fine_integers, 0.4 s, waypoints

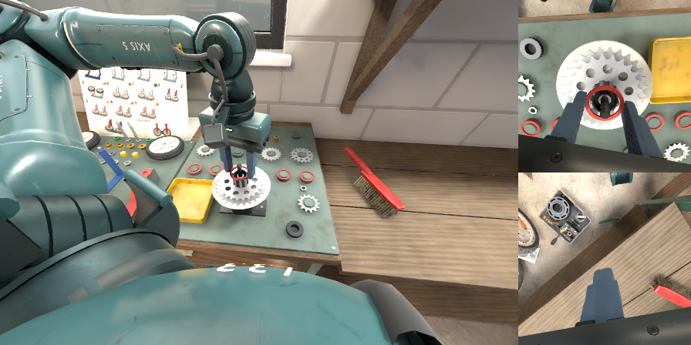R 361 -268 194, 0 0 -100, 0 100 0, 0. L 293 221 141, -1 0 -100, -20 98 1, 42. Base. Head 33 45. Camera 97 45 390, 59 39 -71, 55 -84 0
36055,-26780,19435,-47,31413,14,0,29273,22105,14077,3102,-31210,-86,4218,0,0,0,5800,7860

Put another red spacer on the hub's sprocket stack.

36064,-26772,19438,-48,31412,10,0,29274,22103,13664,3107,-31217,-74,3204,-5,-2,1,5774,7858
